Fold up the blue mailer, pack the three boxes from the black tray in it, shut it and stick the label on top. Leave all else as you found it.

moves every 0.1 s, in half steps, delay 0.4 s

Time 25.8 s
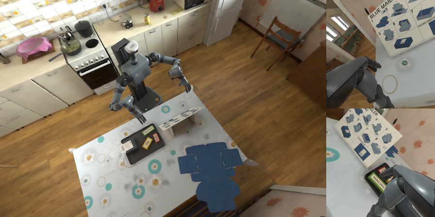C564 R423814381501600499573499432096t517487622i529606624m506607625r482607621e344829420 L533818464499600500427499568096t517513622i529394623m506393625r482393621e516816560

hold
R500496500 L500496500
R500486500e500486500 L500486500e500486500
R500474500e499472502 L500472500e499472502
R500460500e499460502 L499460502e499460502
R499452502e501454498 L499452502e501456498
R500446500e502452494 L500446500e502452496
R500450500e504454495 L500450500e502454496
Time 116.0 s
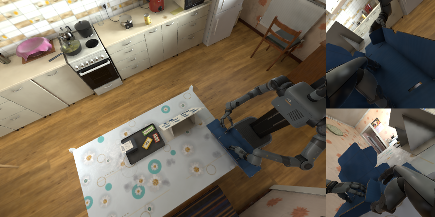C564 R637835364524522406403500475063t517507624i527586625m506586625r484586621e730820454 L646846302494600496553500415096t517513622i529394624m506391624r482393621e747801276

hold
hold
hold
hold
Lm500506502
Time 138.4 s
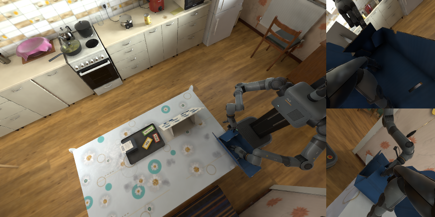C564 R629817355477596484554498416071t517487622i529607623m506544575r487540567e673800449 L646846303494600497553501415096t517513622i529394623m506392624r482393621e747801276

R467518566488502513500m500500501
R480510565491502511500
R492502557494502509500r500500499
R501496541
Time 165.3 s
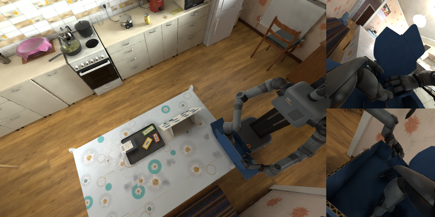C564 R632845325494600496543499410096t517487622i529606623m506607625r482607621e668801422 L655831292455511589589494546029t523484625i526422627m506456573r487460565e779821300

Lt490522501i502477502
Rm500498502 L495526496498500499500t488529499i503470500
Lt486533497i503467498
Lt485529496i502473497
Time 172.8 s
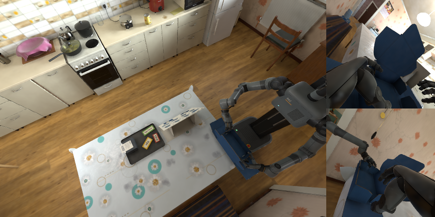C564 R628817357505591459511458410062t516508623i527586625m506587624r484587621e683807454 L655830292455510589588489546056t513506620i527411625m506456575r487460567e779820298

L500534496506502490500i501491498
L498534495507500488500t494502499
L498534495507500488500t495499499i501489498
L498534495507500488500t497499500i501488498
L496532494507500488500i501487498m500499501
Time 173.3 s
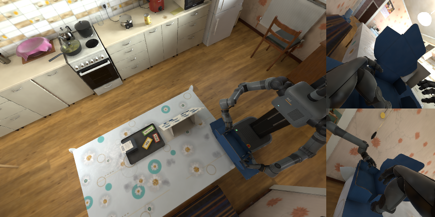C564 R628817357505591459511458410062t516508623i527586625m506587624r484587621e683807454 L655830292455510589588487546055t513506620i527413625m506456575r487460567e779820298

L496532494509502489500t498499500
L496530494508502490500i501487498
Lt497499500
Lt497498500m500501500
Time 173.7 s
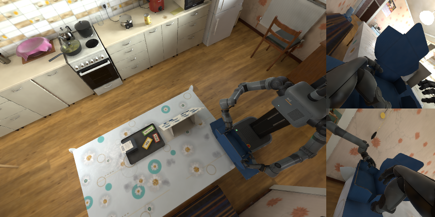C564 R628816357505591459511458410062t516508623i527586625m506587624r484587621e683807454 L656830292455511589587485546055t512506620i527414625m506456575r487460567e780820298

hold
Lt497497500
hold
Lt498496501m500501499
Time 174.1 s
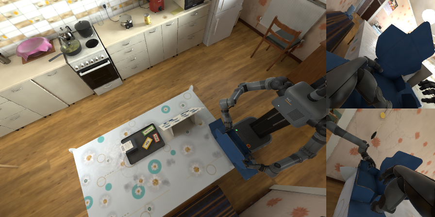C564 R628817357505591459511458410062t516508623i527586625m506587624r484587621e683807454 L655831292456510589587482545056t515506620i527411625m506455576r487460567e780820297

Lt498495501
hold
L495528496504500495500t498496500i501488498m500502499r500500499
Lt497496500
L495528496503500497500t497496500
L498530495503500499500t496495500m500502499
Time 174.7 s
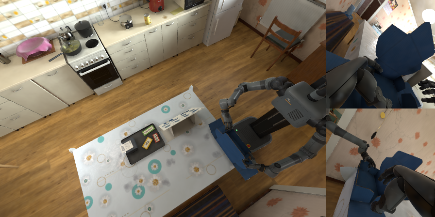C564 R628817357505591459511458410062t516508623i527586625m506587624r484587621e683807454 L655831292456510589587482545054t516504621i527411625m506455576r487460567e780820297

L497530497503498499500r500500501
L495530496503498499500t494495500m500503498
R495504496 L497530497503500499500t493494500
L497530497503498499500
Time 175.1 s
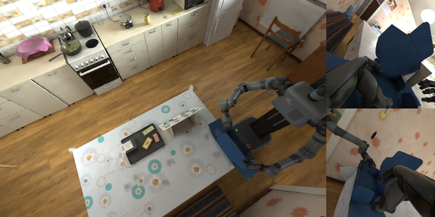C564 R628817357505591459511458410062t516508623i527586625m506587624r484587621e683807454 L655831292456511589588483545053t517502621i527410625m506455575r487460566e779820297

Lt491494500i501490498
L496530498502498496500t490494500
Lt489494500
Lt488493499
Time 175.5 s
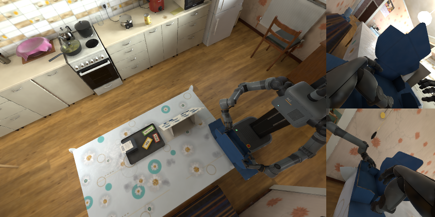C564 R628817357505591459511458410062t516508623i527586625m506587624r484587621e683807454 L655831292456511589588487545051t520501622i528410625m506456575r487460567e779820298

Lt487492499
Lt487491499i501491498
Lt486491499
Lm500503497
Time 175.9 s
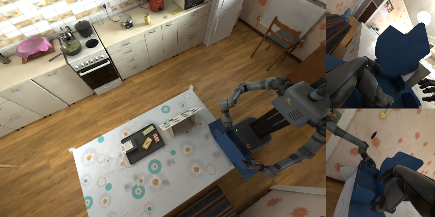C564 R628817357505591459511458410062t516508623i527586625m506587624r484587621e683807454 L655831292456511589588488545050t521499623i528410625m506456575r487460567e779820298

Lt485490499
hold
L494532500503498499500t484489499
L493532501
L493534501t485488499
L493534501503500499500i501492499
L493536501t486487500
L492536503503498499500m500503497
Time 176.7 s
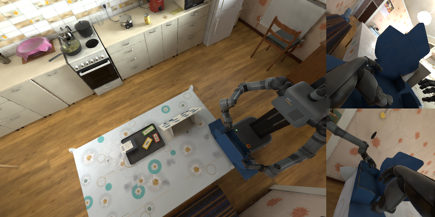C564 R628817357505591459511458410062t516508623i527586625m506587624r484587621e683807454 L655831292456511589588488545049t519498623i527410625m506456575r487460567e778820298

L492536503501498498500t487487499
Li501493499m500502499
Lt489499498m500498502
Lt489503499i501494499
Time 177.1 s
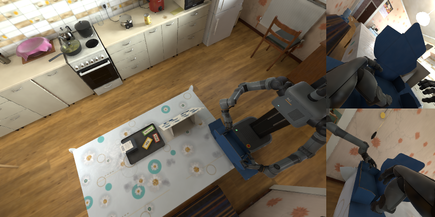C564 R628817357505591459511458410062t516508623i527586625m506587624r484587621e683807454 L654831292456510589589489545048t518497623i528409625m506456575r487460567e777820298

Lt489505499m500498502
Lt489507498i501495498
Lt489508498
Lt489510498
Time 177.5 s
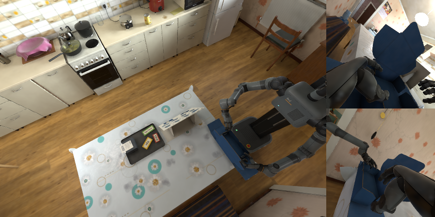C564 R628817357505591459511458410062t516508623i527586625m506587624r484587621e683807454 L653831293455511589589491546034t516484624i528409625m506459573r487460567e777820299

Lt489511498
Lt490511498
Lt489510497i501492499
Lt489509497
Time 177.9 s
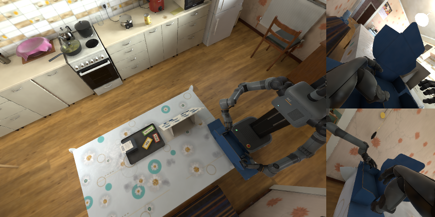C564 R628817357505591459511458410062t516508623i527586625m506587624r484587621e683807454 L653831293455511589588491546037t516487624i527412625m506457575r487460567e777820299

Lt489508497
Li501492499
Lt488504498
Lt488501498
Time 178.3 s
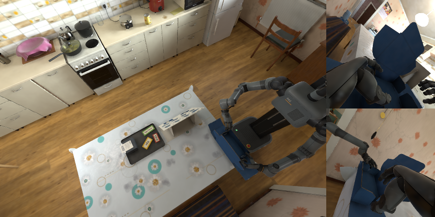C564 R628817357505591459511458410062t516508623i527586625m506587624r484587621e683807454 L653830292455511589588491546044t517494624i527412625m506457575r487460567e777820299

L500538496t488499498
hold
Rt500497501i500503501m500493498r500498500 Lt488498498
Rt500491501i500507501m500475488r502481495 Lt488498498
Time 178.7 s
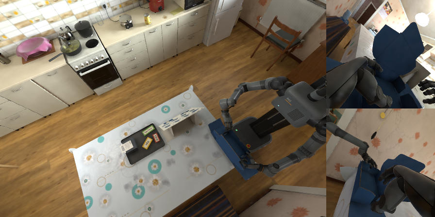C564 R628817357505591459511458410062t516508623i527586625m506587624r484587621e683807454 L653830293455511589588491546049t518499623i527411625m506457575r487460567e777820299

Rt501487500i501514500m500463471r503462478
Rt501485498i501513499m500467459r503458455 Li501493500
Rt501488498m500483468r501475454
Rt500492498i501505498 Lt487501499
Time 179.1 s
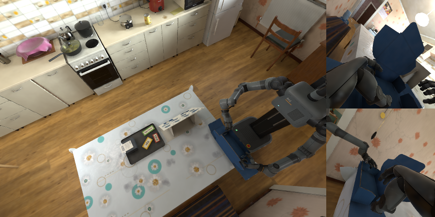C564 R628817357505591459511458410062t516508623i527586625m506586624r484587621e683807454 L653830292455511589588491546047t518497622i527410625m506457575r487460567e777820299

Ri500503499m500498493r500500490
Rm500500495r500500496
Rr500500498 Lt487503498i501493498
hold
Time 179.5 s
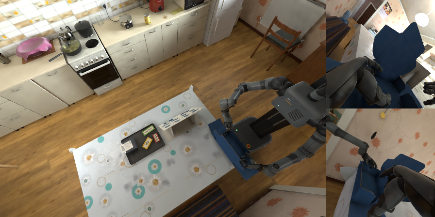C564 R628817357505591459511458410067t517490623i529603625m506545583r487540579e683807454 L653831292455511589588491546044t518494622i527410626m506457575r487460567e777820299

R496508498499500502500t500511502i500495502
R500514506500500506500t500517502i499490502 L501534498
R504522521501498513500t500515501i499489501 L501532498
R513534538501498524500t500505500i499489500e549512535 L499530497i501492498
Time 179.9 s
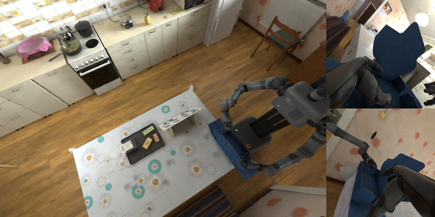C564 R628817357505591459511458410071t517487622i529606624m506544575r487540567e683807454 L653831292455511589588491546043t518493623i527411626m506457575r487460567e777820299

R519540549502498533500t500501500i500497500e568514545 L499528497503500497500
R523546555503498536500t500507500i500496500m500500499r500500499 L501526498t488501498
R524548557503498536500t500502500i500499500m500499500r500499500
R524548557503498536500i500497500r500500501
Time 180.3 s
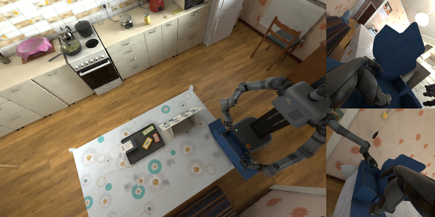C564 R628818359502591458513459410055t517500624i528598626m506544575r487540567e686808457 L653831292455511589588491546043t517494623i527411625m506457575r487460567e777820299

R521546556502498538500t500501500r500500501 Lt490501499
R514544546502498538500t500507500i500494500m500500498r500501498 Li500496500
R499540534502498538500t500513500i499490500m500500497r500500497 Lt490502499
R480534518501498535500t500497500i500501500m500501500r500500501 Li500497500
